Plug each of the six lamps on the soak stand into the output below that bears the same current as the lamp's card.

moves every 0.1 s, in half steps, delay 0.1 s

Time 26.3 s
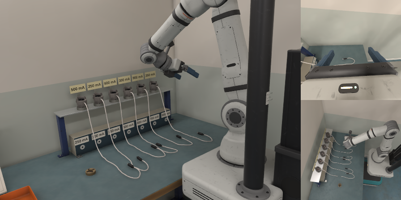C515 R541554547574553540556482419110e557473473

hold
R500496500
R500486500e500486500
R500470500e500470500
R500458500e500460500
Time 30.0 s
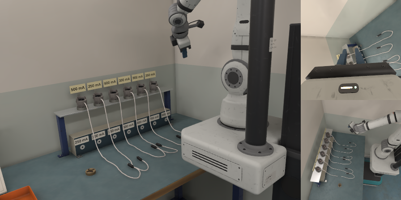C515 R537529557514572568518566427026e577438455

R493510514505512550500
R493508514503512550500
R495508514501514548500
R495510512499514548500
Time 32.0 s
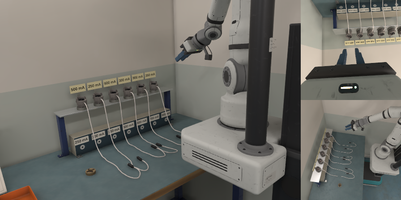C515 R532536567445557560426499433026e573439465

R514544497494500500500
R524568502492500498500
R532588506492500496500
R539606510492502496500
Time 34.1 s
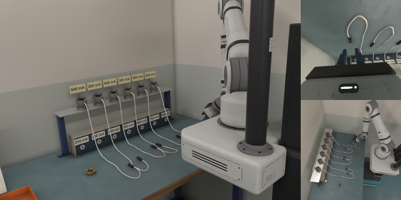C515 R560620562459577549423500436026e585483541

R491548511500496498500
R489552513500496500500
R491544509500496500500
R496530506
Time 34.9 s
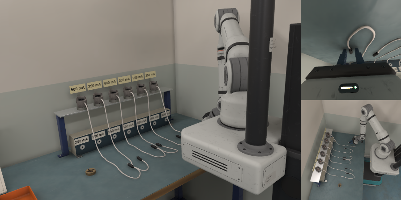C515 R557632565458577548425500434025e584495548

hold
hold
R500502502
hold
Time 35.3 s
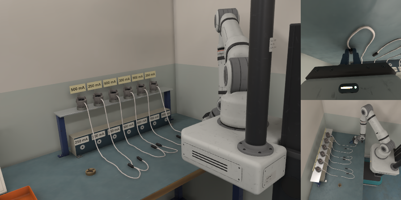C515 R557632564458577548425500433010e584495548

hold
R498500502
R496484508
R491462513
R485436515
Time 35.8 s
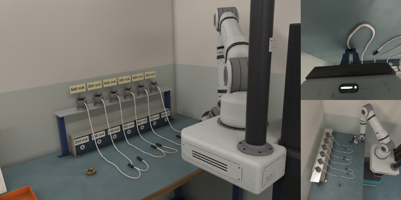C515 R557630566458577548425500434010e583493547

R477418519
R465412520
R449416515
R430434502
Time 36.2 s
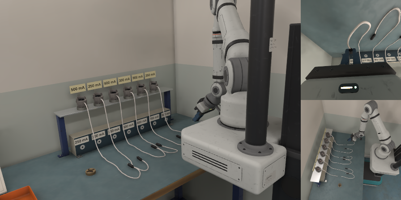C515 R550613570458577548425500434010e577477537

R415454489
R405476480500502502500
R401490474
R402498472500502500500
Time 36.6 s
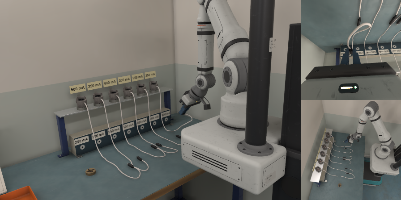C515 R531604567458577548424500434010e561467527

R402500470
R404502468500502500500
R404506466
R404510464502502502500
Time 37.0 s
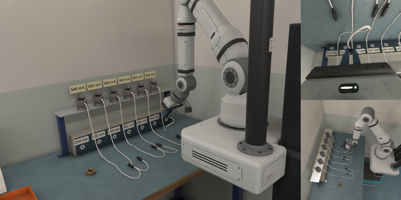C515 R507605559459577549423500436010e538467519

R406514462
R408518462
R410522460500502500500
R408524458
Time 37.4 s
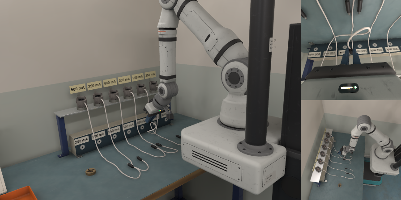C515 R489608552459577550423500437010e525470513

R411528456
R412530458500500500500
R412534464
R419542485
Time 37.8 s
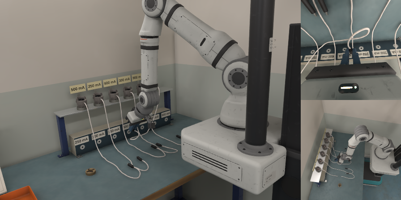C515 R469614542460577550422500438010e509477504

R432548506500500500500
R455544517
R475530518
R489514511
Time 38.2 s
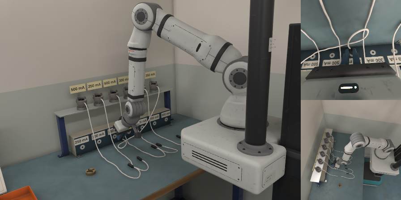C515 R456624543460577550422500438010e499488502

hold
hold
hold
hold
R494498506
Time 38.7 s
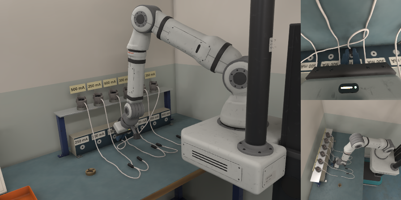C515 R455625544460577550422500438010e498490504

R487496511
R487496515
R487498515
R487500515
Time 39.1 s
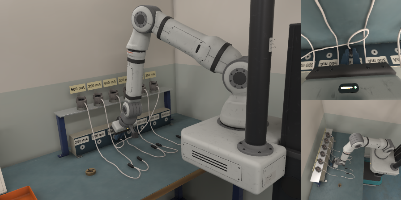C515 R453625547460577550422500438010e499490504

R487498517
R483498523
R480498525
R485498521
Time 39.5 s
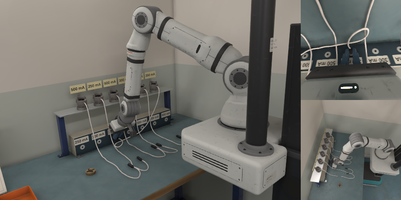C515 R451625549461578549422500437010e499491505

R487498519504502504500
hold
hold
R493498510
R500498500
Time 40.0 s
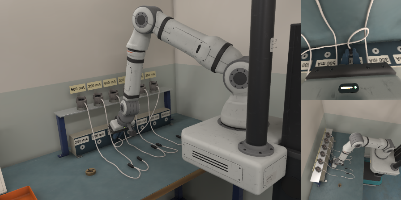C515 R451625549461578549422500438010e499491505

R502498498
hold
hold
R500498500500500500500
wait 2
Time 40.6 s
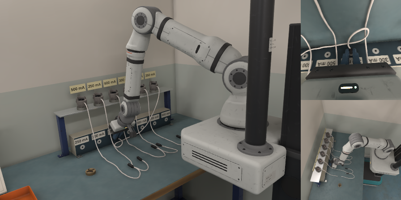C515 R451625549460577550422500438010e499491505

hold
R502498500500500500516
hold
hold
R500500498
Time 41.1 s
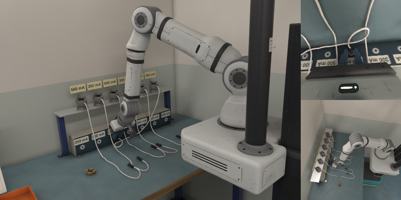C515 R451625549460577550422500438026e499491505

hold
hold
R504494496
R513478487502500500500
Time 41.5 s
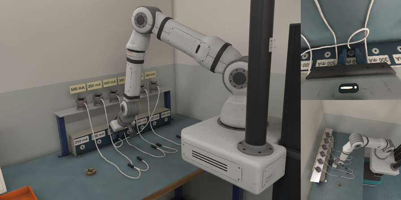C515 R451625549460577550422500438026e499491505

R528462476
R554456465498498500500
R576464463496496498500
R592486464496494498500
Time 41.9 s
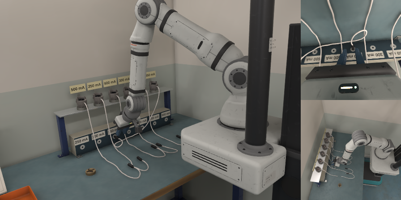C515 R460617543460577549422500437026e503483502

R600506466496494496500
R602514468496492496500
R602514468496492496500
R600514470494494496500
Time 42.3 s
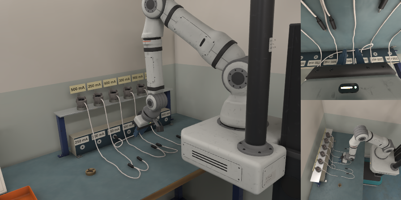C515 R482618535459580545426500433026e509478505

R588512473496494496500
R565510480496496498500
R539506488
R516502495500498500500
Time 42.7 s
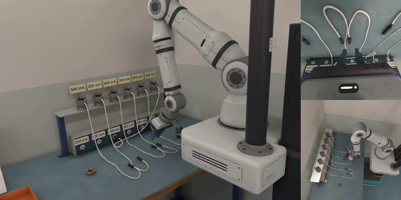C515 R499620530460582541428499430026e514479513

hold
R500500500
hold
R496504504500502500495
R485512515500506500500
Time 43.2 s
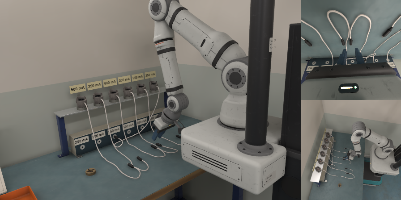C515 R500620530459582541429500430026e515480515

R474522524500510500500
R464530532502514500500
R464532532502514500500
R479530521
